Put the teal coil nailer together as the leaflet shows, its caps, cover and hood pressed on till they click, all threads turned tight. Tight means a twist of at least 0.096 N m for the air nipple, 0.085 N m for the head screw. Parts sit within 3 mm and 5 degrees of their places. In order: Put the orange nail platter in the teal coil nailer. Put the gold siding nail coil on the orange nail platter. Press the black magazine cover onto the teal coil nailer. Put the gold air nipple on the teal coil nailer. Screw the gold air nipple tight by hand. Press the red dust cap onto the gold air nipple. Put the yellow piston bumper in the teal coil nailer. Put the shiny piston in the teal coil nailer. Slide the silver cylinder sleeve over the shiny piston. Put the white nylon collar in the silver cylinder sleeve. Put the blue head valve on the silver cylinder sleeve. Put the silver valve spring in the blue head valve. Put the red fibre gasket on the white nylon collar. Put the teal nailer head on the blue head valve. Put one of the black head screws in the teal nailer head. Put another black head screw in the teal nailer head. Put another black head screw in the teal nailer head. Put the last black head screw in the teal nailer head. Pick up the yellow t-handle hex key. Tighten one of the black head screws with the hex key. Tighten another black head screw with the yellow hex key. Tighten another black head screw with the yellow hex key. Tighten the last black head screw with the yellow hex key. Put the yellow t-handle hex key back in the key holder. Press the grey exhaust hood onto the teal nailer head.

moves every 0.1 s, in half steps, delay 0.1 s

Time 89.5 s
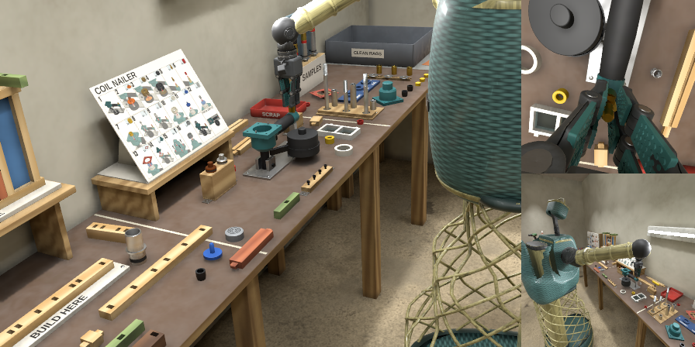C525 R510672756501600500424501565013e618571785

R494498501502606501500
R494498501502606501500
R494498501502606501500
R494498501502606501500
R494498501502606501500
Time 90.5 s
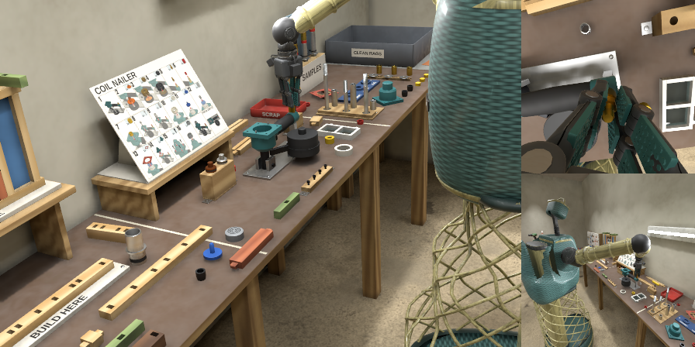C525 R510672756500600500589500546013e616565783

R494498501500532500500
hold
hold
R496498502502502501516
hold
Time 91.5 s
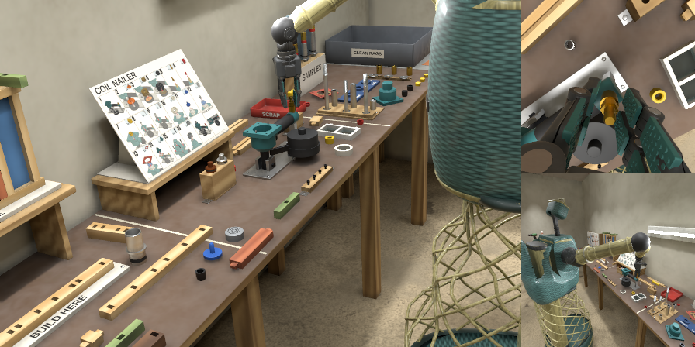C525 R509672756500600500599500516029e614563782

R499440497500480500500
R496412495499464502500
R490400493499444502500
R479400488499424502500
R468408483499410502515
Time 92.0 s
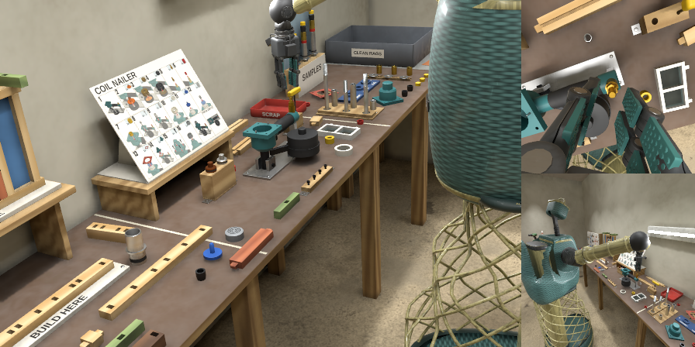C525 R507652755499600499588501548029e620561782

R458424477497402501500
R453442473497398501500
R444456465497396501500
R436464460496396499500
R428476450496394499500
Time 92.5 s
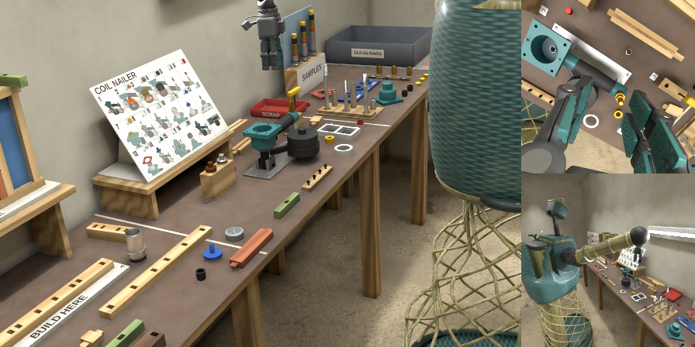C525 R495635748501600496514504599044e611554778

R423486442496392499500
R426496438496394499500
R429504436497394498500
R439512440498394499500
R448520444498394499500
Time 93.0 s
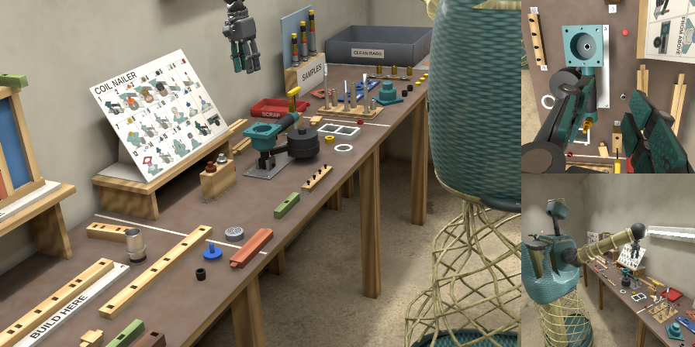C525 R475634733508600497425508566044e586550769

R458528448499394497500
R462536448499394497500
R461548443499394497500
R459556435499396497500
R459564432501406498500
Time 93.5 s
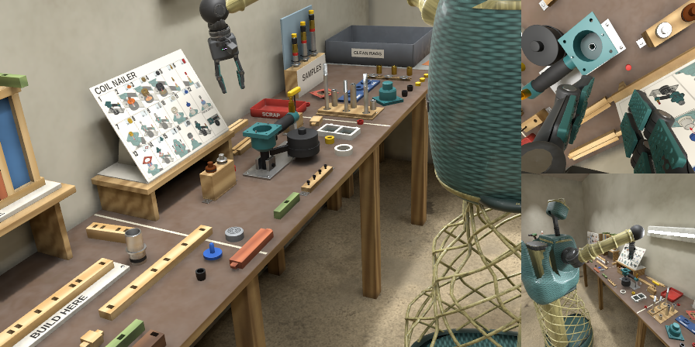C525 R464643718511599505404512474044e566554761

R462572434503420499500
R473582451502438501500
R486590471500458500500
R497598493500478500500
R506604506
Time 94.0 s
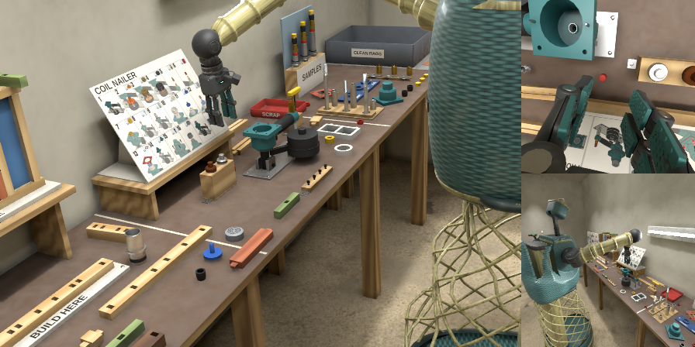C525 R456665706507599512435514425044e550563754

R508606513499500502500
R508602513
R505586511
R504562508
R503532502
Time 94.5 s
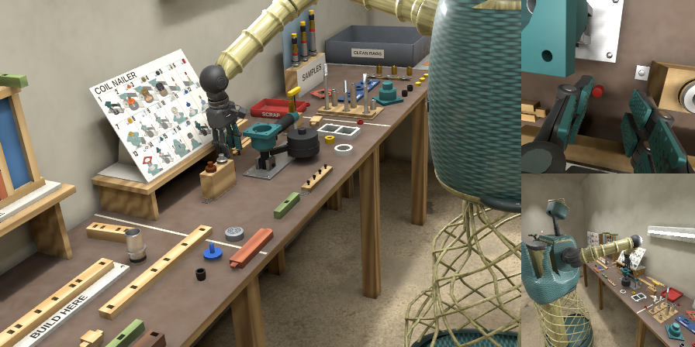C525 R457691709507599512436513424044e545575754

R503510499
hold
hold
R502516504501502498500
R506532506503502499500
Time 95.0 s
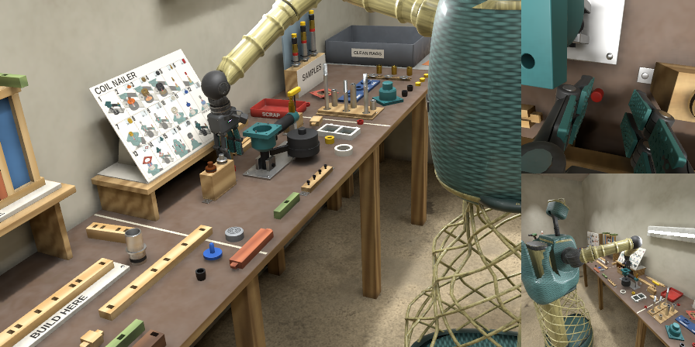C525 R458694709506599512436513424044e545577754

R506538506503502499500
R504530505
R504528505
R504528505
R502528504
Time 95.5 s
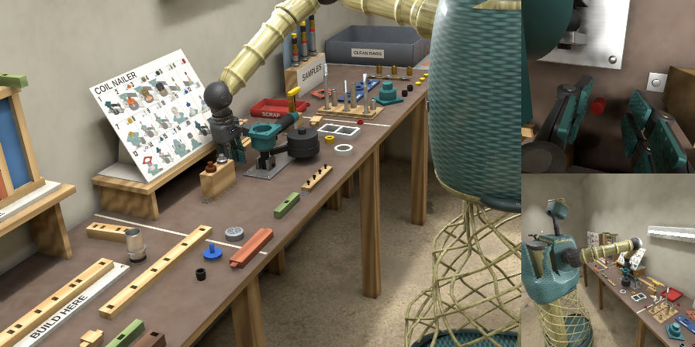C525 R459703711507599513435515425044e543581753

R501526503
R502516501
R503508499
hold
hold
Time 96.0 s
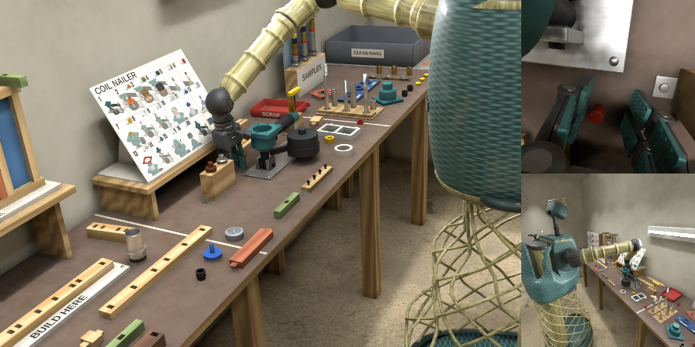C525 R459708711507599513435514425044e542584753

R501502498500500500460
R501502498501500498460
R501502498501500498460
R502502501500500500467
hold
R500498500
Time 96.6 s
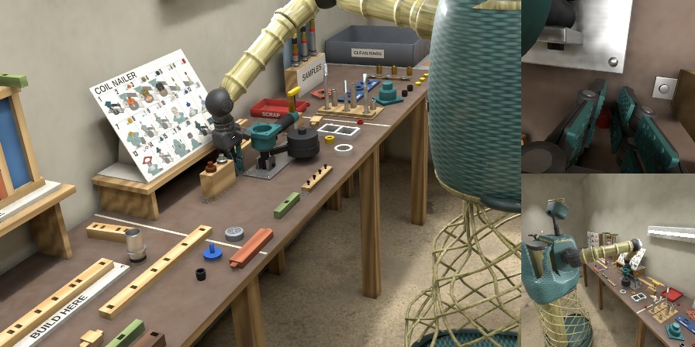C525 R459708711507599513435514425017e542584753

hold
hold
hold
R498472496
R496442492
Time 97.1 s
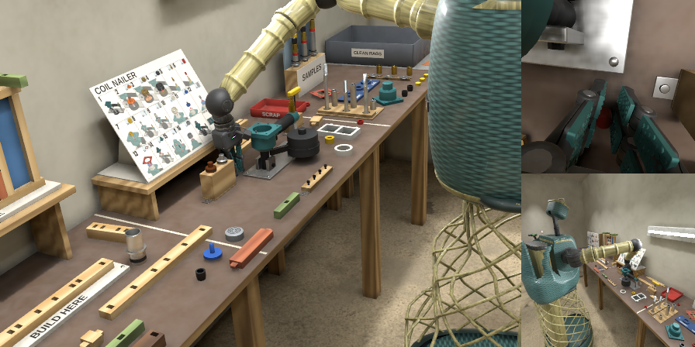C525 R459708711507599513435514425017e542584753

R494414487
R494400484
R491394484501500498500
R493396488
R508402503500498500500
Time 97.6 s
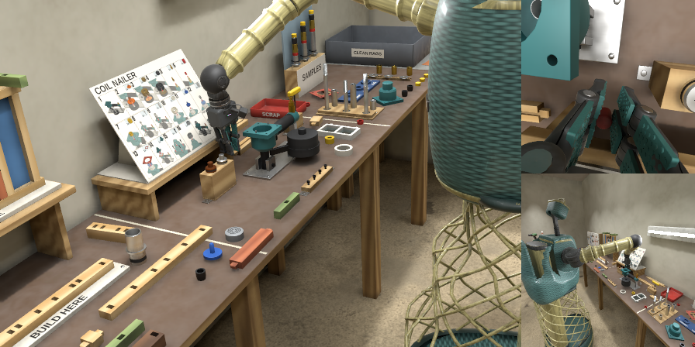C525 R458686709507599513435514425017e546573754

R527414520500496500500
R551438543497494501500
R567458562494490501500
R576468570494486501500
R576468570494484501500
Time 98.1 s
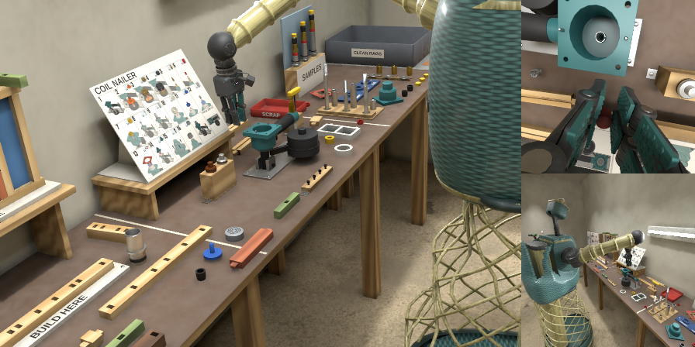C525 R467666716505599512439512422017e562565763

R574468569494482501500
R576468570494482501500
R576470570494484501500
R576470570494484501500e615540548
R574468569494482501500
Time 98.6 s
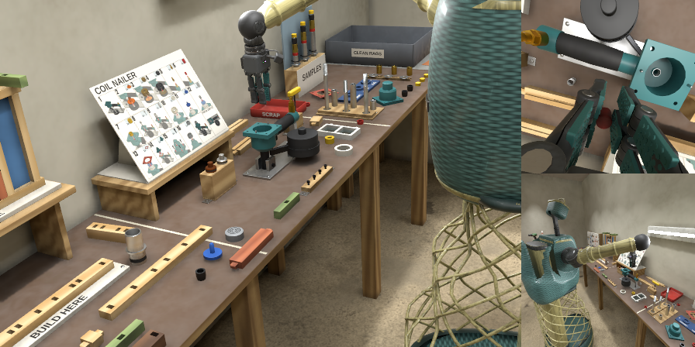C525 R488658735501600506452506413017e592569779

R576470570494482498500
R574486569494484498500
R567504562496486499500
R544526542497490501500
R521540519
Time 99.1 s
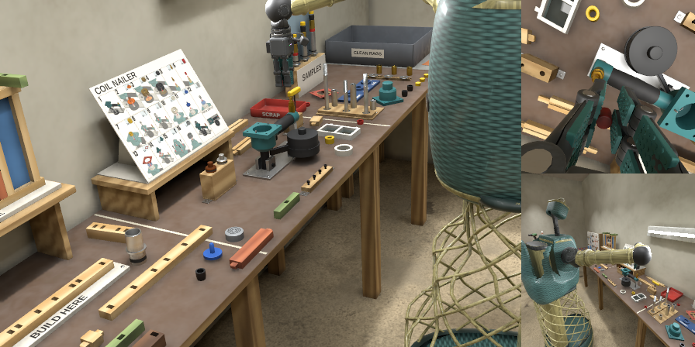C525 R507653753499600500465500406017e622583788

R505530503
hold
hold
hold
hold
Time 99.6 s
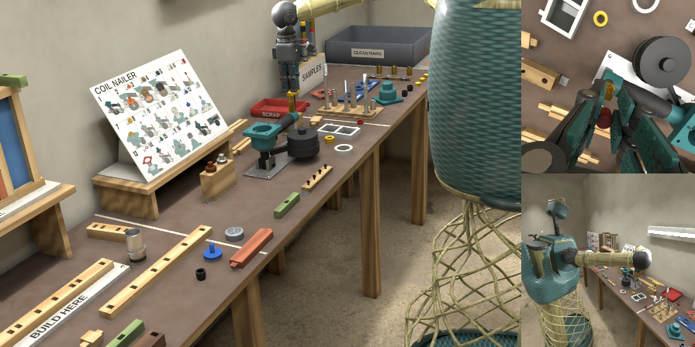C525 R510659756500600500467500406017e625586788

hold
R501502503
R499500502
hold
hold
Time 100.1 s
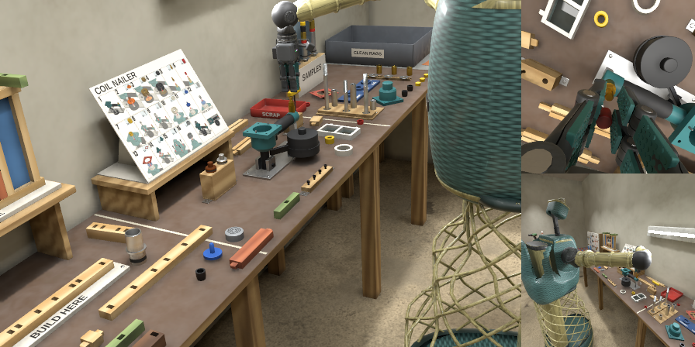C525 R510659756500600500467500406017e625586788

hold
hold
R508506496
R518510491502500501500
R521510490502500504500
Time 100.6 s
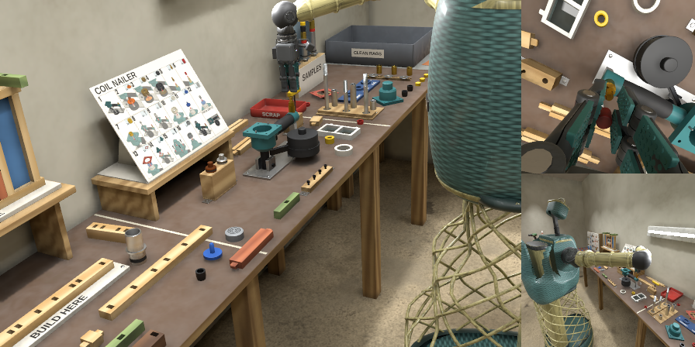C525 R510659756500600500467500406017e625587789

R517510492
R508514496
R502520497
R501522498
R501520498
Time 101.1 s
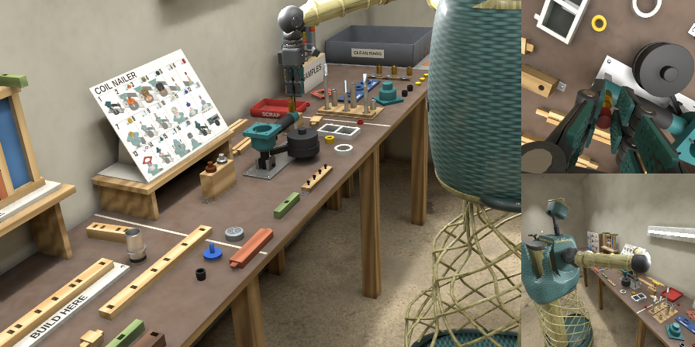C525 R514663755498600501467500406017e629590789

R503512499
hold
hold
R503510499
R503520499
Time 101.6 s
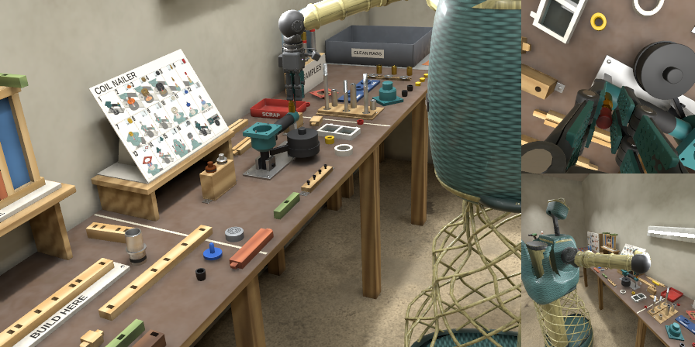C525 R514666754497600501467500405017e629590789

R503524499
R503530499
hold
hold
hold
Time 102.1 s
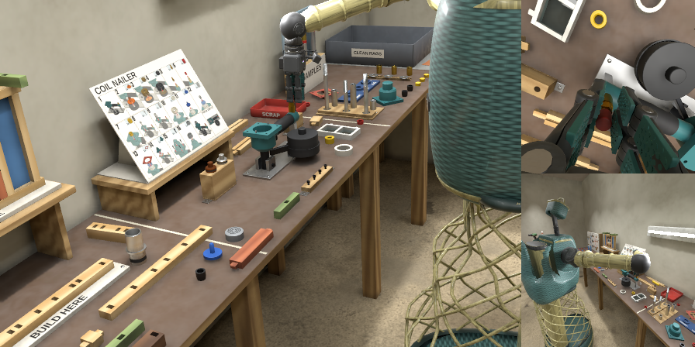C525 R514668754496600502467500406017e629591789

hold
R502508501
R502498501
R502494501
hold
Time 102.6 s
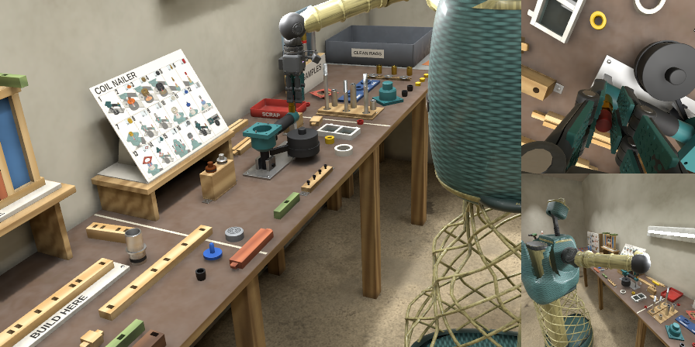C525 R514668754497600501467500406017e628591789

hold
R503498499500500500515
R503500499
hold
hold
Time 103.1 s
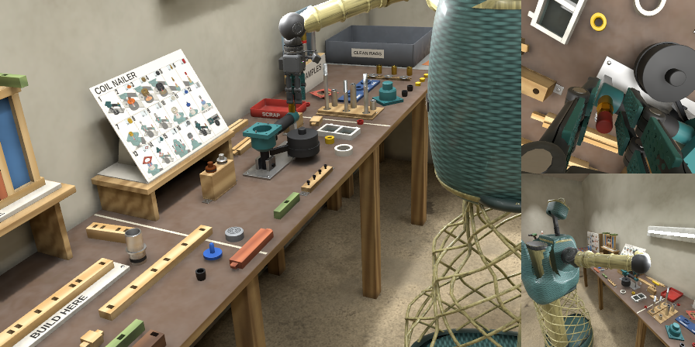C525 R514668755498600501467500405032e629591789

hold
hold
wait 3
R501498496
hold
R499498497
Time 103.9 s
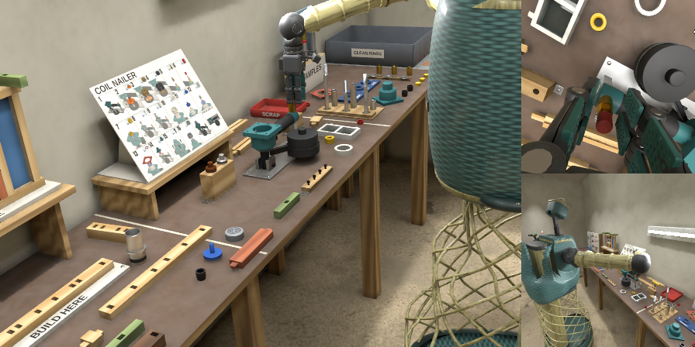C525 R514668754498600501467500405032e629590789

hold
hold
R501470498
R506448499
R534462503500504500500
R567498508501510498500
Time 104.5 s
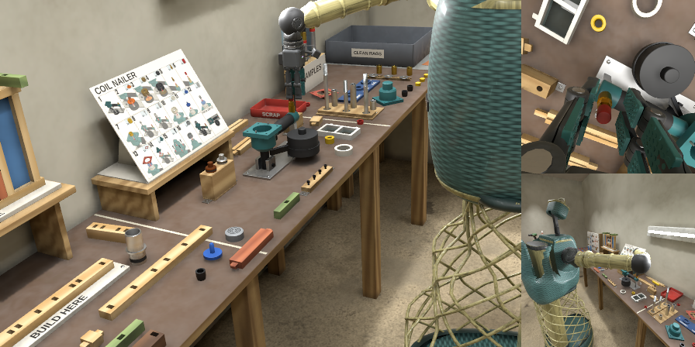C525 R514662754498600501467500405032e630590789

R582538514499512497500
R579564514499512497530
R568584509499514497500
R554590505499514497500
R538596504499512497500
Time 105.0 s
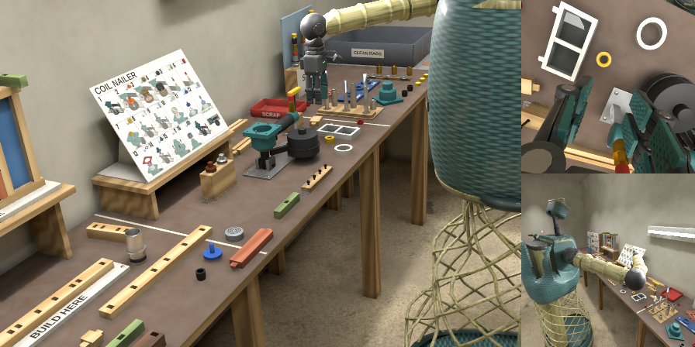C525 R533673758499600500457500409057e650609788

R525596502499510497500
R514580500
R507558500500504500500
R503528499
R501508498
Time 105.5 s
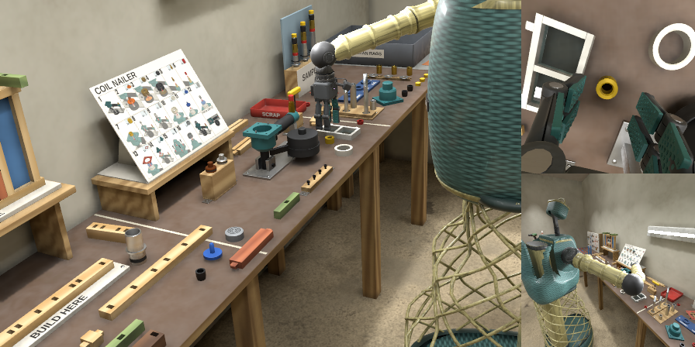C525 R539694758501600500451500413062e653612788

hold
hold
hold
hold
R502518501502498501478
R503538502
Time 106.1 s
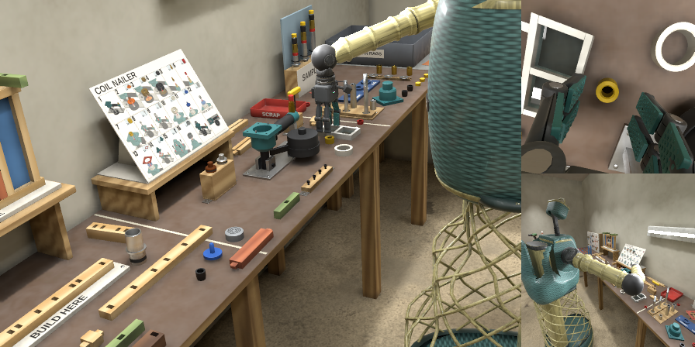C525 R540697758500600500450500413062e653612788

R504542501
R503534499
R500522500
hold
R499502497
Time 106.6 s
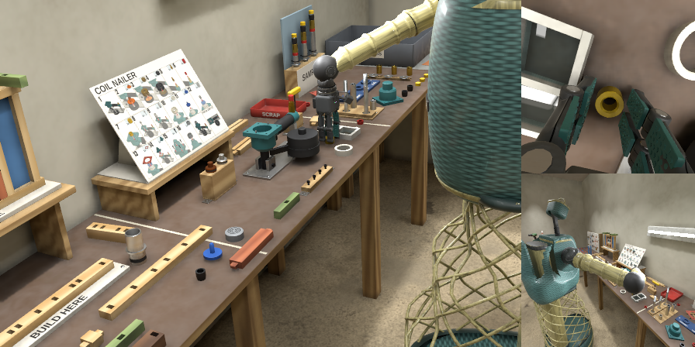C525 R540706759500600500451500413040e650610788

hold
hold
R500498500
hold
hold
R501498498500500500487
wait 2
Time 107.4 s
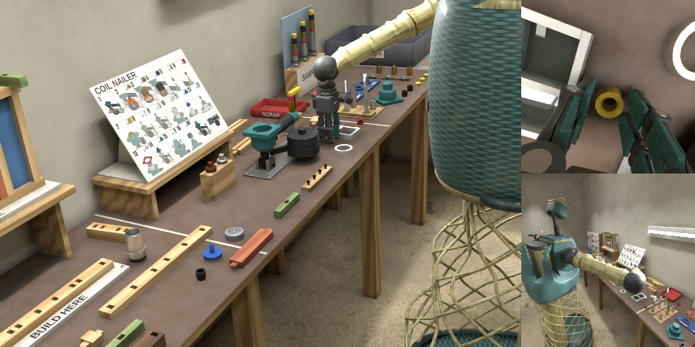C525 R540706759500600500451500413039e650610788

R498500499
R498484499
R498458499500500500497
R496428495
R492406490
